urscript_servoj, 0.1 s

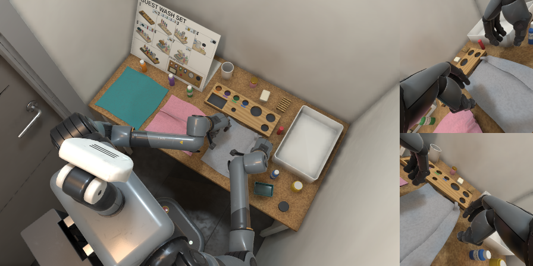R joints 21 24 -50 87 10 -51 40, 570 -54 111, 0 1 -100, 95 31 0, 36, tips 17 20 124, 26 73 125, 6 73 125, -15 73 121. L joints 5 24 -42 99 -7 -60 51, 514 114 110, 0 0 -100, -100 3 0, 37, tips 17 -20 124, 26 -73 124, 6 -74 125, -15 -74 121. Torso joints 854. Base. Camera 123 -220 1408, 23 27 -93, 76 -64 0
servoj([0.3710, 0.4224, -0.8733, 1.5170, 0.1670, -0.8983, 0.6997]) # right
rq_move(159) # right
set_thumb([0.017, 0.020, 0.124]) # right
set_index([0.026, 0.073, 0.125]) # right
set_middle([0.006, 0.073, 0.125]) # right
set_ring([-0.015, 0.073, 0.121]) # right
servoj([0.0880, 0.4208, -0.7394, 1.7231, -0.1145, -1.0394, 0.8818]) # left
rq_move(158) # left
set_thumb([0.017, -0.020, 0.124]) # left
set_index([0.026, -0.073, 0.124]) # left
set_middle([0.006, -0.074, 0.125]) # left
set_ring([-0.015, -0.074, 0.121]) # left
set_torso([0.854])
set_base([0.000, 0.000, 0.0000])

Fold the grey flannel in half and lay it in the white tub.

servoj([0.3581, 0.4259, -0.8723, 1.5310, 0.1478, -0.9112, 0.7105]) # right
set_thumb([0.017, 0.021, 0.124]) # right
set_index([0.026, 0.074, 0.125]) # right
servoj([0.0816, 0.4204, -0.7458, 1.7320, -0.1255, -1.0475, 0.8822]) # left
set_base([0.000, 0.000, 0.0001])
